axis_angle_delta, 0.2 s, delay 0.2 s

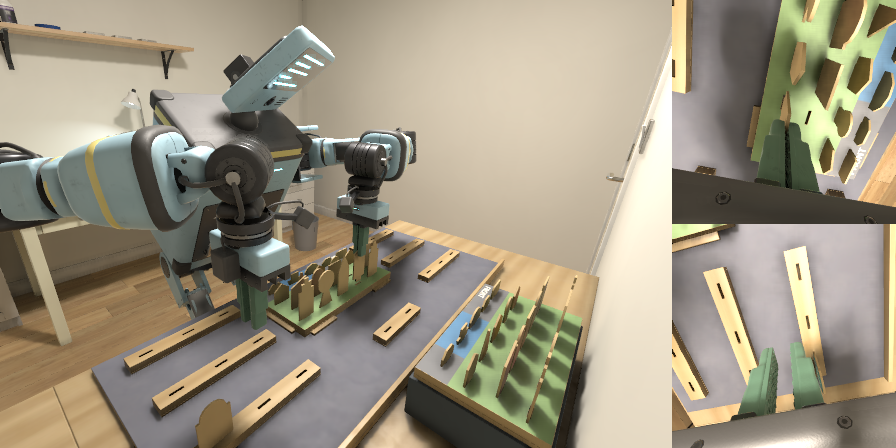R 550 -285 153, 0 0 -100, 100 1 0, 14. L 483 54 117, 0 0 -100, -100 -1 0, 2. Base. Camera 885 -500 444, -61 71 -36, 75 66 3

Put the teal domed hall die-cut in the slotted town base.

right position: 3.0 -7.5 -1.9; rotation: -0.80 -0.58 -0.16 0.3
left position: 0.0 0.0 0.0; rotation: 0.57 -0.80 0.19 0.1; gripper: 0.0
